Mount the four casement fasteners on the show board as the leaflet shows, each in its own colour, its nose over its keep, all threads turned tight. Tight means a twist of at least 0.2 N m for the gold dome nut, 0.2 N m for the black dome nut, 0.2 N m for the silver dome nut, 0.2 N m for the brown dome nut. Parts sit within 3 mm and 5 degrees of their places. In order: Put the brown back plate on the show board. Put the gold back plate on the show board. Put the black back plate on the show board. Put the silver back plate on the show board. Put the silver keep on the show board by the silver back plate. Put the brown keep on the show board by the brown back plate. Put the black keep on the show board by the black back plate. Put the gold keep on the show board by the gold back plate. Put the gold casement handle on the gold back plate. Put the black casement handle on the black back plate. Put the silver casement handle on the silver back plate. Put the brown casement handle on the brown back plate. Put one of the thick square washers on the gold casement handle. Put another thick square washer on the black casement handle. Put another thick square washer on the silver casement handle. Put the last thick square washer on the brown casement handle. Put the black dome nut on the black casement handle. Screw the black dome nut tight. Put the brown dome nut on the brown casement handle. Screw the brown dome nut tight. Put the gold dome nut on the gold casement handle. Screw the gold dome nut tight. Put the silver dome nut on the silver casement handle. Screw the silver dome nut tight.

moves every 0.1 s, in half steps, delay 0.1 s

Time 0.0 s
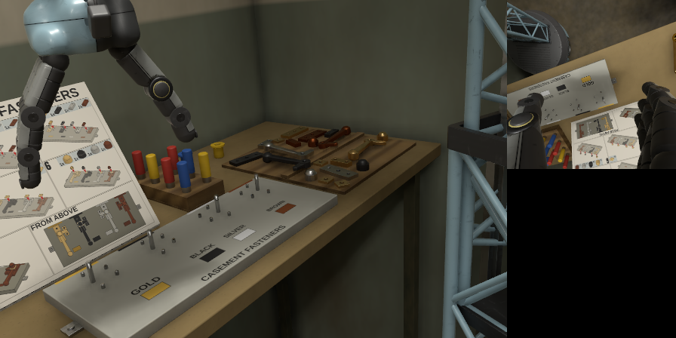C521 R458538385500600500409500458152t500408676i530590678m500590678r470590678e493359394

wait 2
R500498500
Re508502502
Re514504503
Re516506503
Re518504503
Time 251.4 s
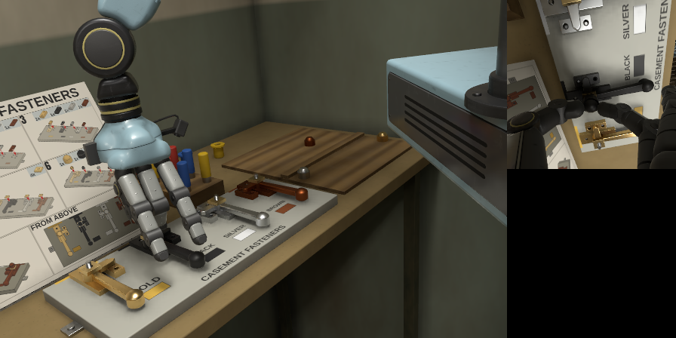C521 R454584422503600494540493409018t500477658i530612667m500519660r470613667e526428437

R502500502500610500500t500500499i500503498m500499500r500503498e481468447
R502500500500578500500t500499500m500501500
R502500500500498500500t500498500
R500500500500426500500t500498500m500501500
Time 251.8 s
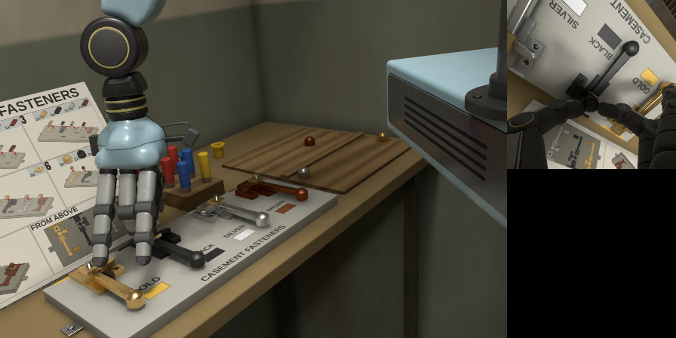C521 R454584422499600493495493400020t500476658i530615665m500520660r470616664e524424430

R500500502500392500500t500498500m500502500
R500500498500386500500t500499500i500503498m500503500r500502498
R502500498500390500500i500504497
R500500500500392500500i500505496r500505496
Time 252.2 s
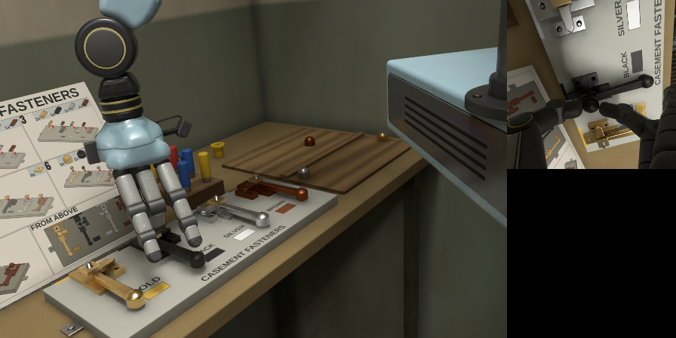C521 R454584422504600495566493425024t500475658i530618663m500522660r470615665e528430440

R500500500500394500500i500505496r500505496
R500500498500394500500t500501500i500506495m500499500r500509492e519546551
R502500498500396500500t500505500m500495500e534570574
R502500502502398500500e532568568
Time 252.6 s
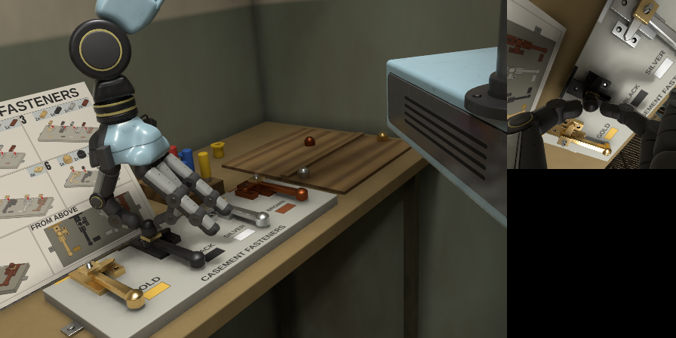C521 R454584422507600499599493491022t500476658i530623658m500521660r470622659e532440451

R500500502502436500500t500504500m500495500
R500500498500512500500t500499500m500495500r500501499
R500502498500574500500t500501499m500496498r500500501
R500502500500600500500t500503498i500496503m500492496r500494505e484462465
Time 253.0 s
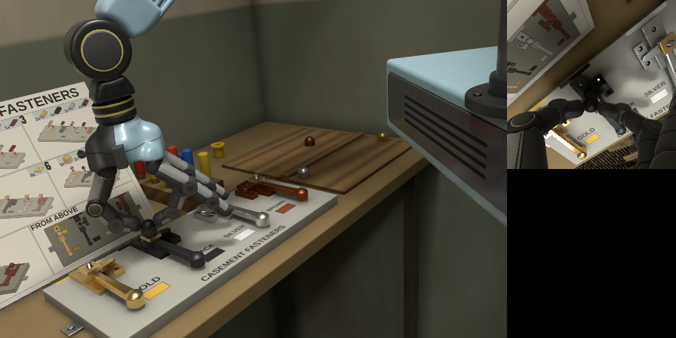C521 R454584422507600500600493496018t500477658i530625657m500518661r470625657e533443454

R500502498500602500500t500503498i500495505m500495497r500493506e470438436
R500500500500604500500i500493506m500494497e470436432
R498500500500606500500i500492506r500499500
R500500502500608500500t500505498i500493505m500492496r500501500
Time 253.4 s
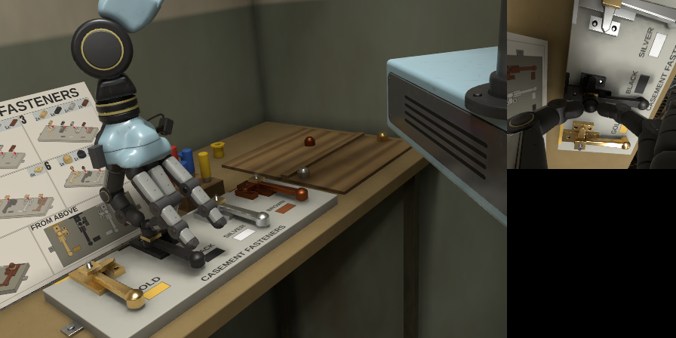C521 R454585422505600495571493430019t500477658i530617664m500519660r470614666e528432443

R500500502500606500500i500494504m500491496r500501499
R500500502500606500500t500503499i500499501m500495498r500501499
R500500502500606500500t500500499i500503498m500499500r500499501
R500500500500580500500t500499500m500501500r500499501
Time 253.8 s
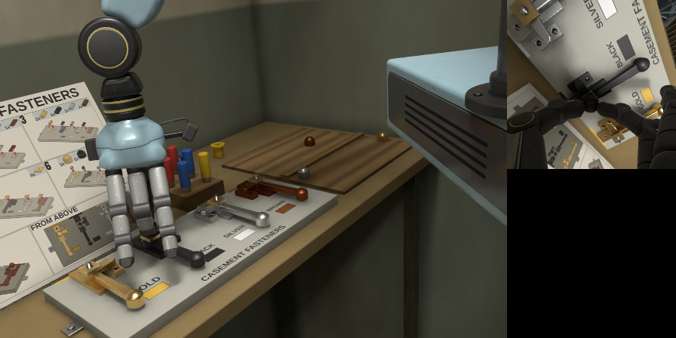C521 R454584422500600493503493400019t500477658i530613666m500519660r470614666e526426435

R500500500500502500500t500498500
R502500500500430500500t500498500m500501500
R502500502500396500500t500498500m500502500
R500500500500392500500t500499500i500504497m500503500r500504497e512530539
